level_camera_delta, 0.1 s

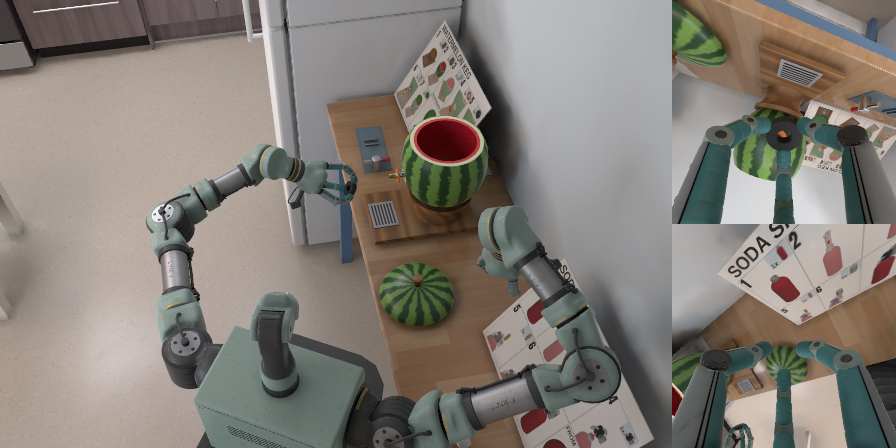R 324 1175 852, 22 94 26, -75 33 -57, 33, tips 0 -25 146, 21 12 146, -21 12 146. L -6 1323 1246, 81 57 14, -54 62 58, 34, tips 0 25 146, 22 -12 146, -22 -13 146. Base. Camera 2286, -2 76 65, 100 3 0

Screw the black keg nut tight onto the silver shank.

R500500500500500500499t500500500i500500500m500500500 L512496509501498467485t500489496i487509494m513508494 B500500500
